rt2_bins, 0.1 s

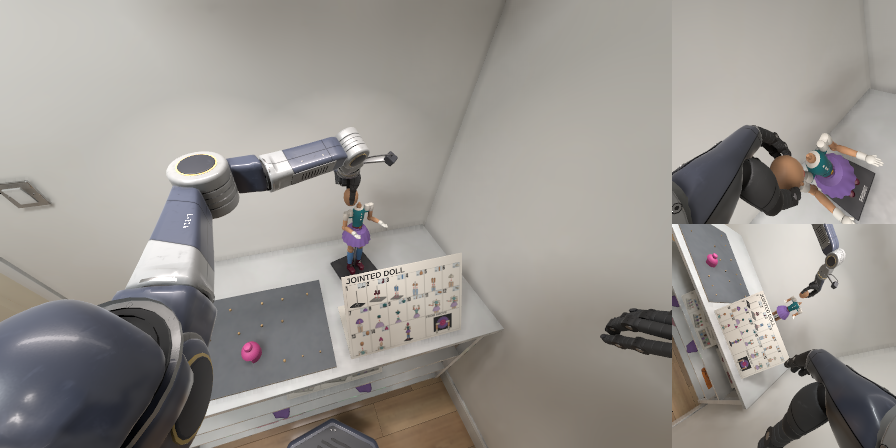R 359 -364 493, 30 -17 -94, 51 86 0, 96, tips 15 -12 123, 21 106 124, 4 106 125, -13 107 122, -28 104 102. L 687 199 424, -1 0 -100, -94 -35 1, 41, tips 15 -17 125, 24 -72 125, 7 -74 125, -10 -42 56, -22 -42 51. Base. Camera 112 29 849, 69 27 -68, 36 -93 0

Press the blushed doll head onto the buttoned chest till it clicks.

0 128 128 128 128 128 128 0 128 128 128 128 128 128 128 128 128 128 128 128 128 128 128 135 123 127 128 128 128 186 128 128 128 128 128 128 128 128 128 128 128 128 128 128 128 128 128 128
